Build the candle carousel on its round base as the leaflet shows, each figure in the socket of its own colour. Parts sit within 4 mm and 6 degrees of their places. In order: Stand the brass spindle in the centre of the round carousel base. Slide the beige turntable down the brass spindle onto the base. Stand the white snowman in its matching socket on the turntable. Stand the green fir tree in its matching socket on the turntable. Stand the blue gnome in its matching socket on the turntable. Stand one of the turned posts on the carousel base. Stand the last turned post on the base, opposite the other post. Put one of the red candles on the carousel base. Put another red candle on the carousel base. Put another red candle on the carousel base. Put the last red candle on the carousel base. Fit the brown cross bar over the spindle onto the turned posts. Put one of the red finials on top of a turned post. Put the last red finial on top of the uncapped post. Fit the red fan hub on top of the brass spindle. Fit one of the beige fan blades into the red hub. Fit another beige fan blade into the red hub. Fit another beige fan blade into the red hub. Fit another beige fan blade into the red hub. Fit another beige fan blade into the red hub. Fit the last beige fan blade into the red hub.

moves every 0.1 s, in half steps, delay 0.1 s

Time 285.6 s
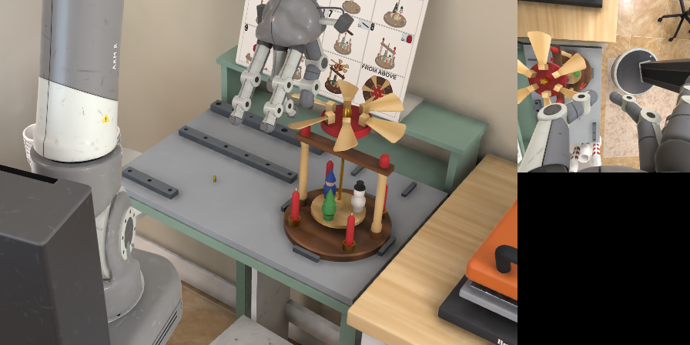C536 R521680548510598483441492420020t500477676i530624657m500521678r470624657e456584486

hold
hold
hold
hold
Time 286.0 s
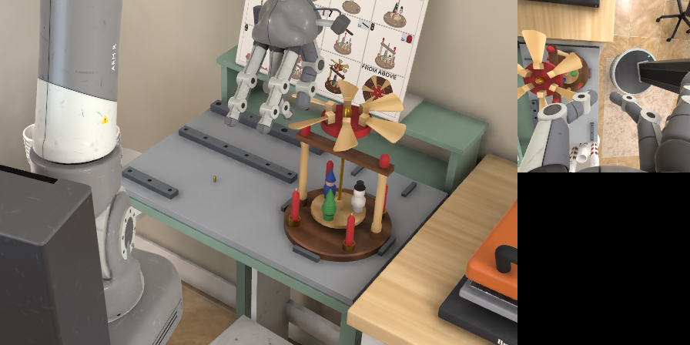C536 R520680547510598482441491420020t500477676i530624657m500521678r470625657e456584485

hold
hold
hold
hold
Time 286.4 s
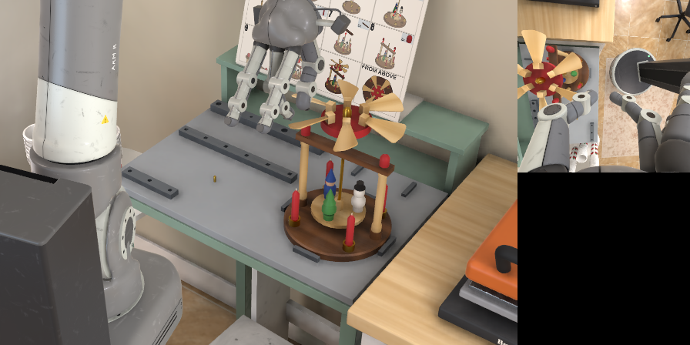C536 R520680547509598482441491420020t500477676i530624657m500521678r470625657e456584485

hold
hold
hold
hold
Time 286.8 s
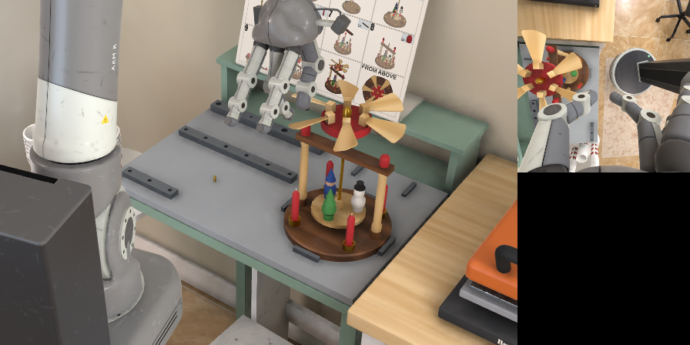C536 R520680547509598482441491420020t500477676i530624657m500521678r470625657e456584485

done
